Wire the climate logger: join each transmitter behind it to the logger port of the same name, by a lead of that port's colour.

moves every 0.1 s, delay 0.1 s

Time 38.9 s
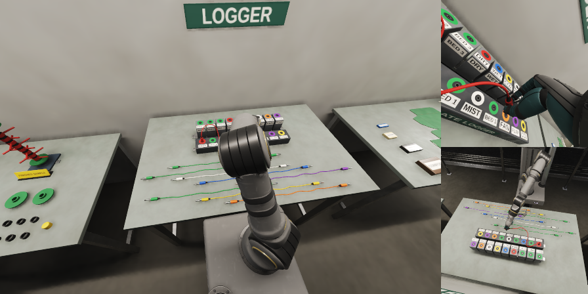C550 R538632398518597519517478596003t513527605i514549607m506537554e511554298

R490468517507512523500
R489468517507512523500
R489470519506512523500
R488472521506512523500
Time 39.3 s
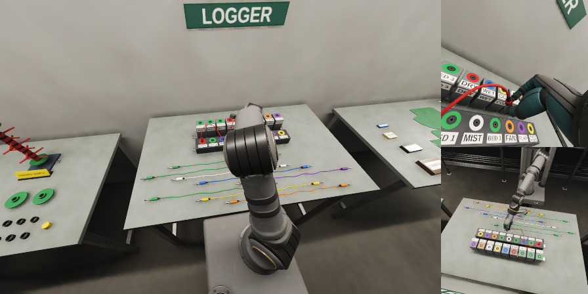C550 R534622403497597525535477591003t513527605i514549607m506537554e513552297

R486475523506512523500
R484479525506512522500t501511497i501490497
R482485526507512522500t501512496i501488496
R481490528507512522500t502513496i502487496m500500499
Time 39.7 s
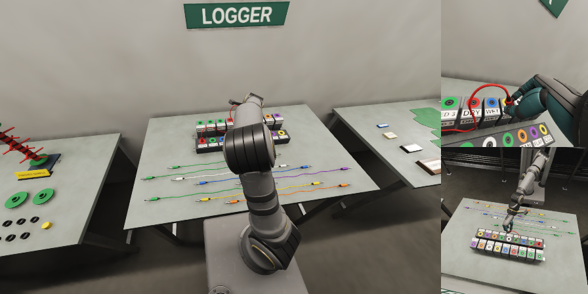C550 R529614411477592533551483584003t513528605i513549607m506537554e513553298

R480497529507512523500t502514495i502485495
R480502530506512523500t502515495i503484495
R479509531506512523500t502517494i503482493
R479516531506511522500t502516494
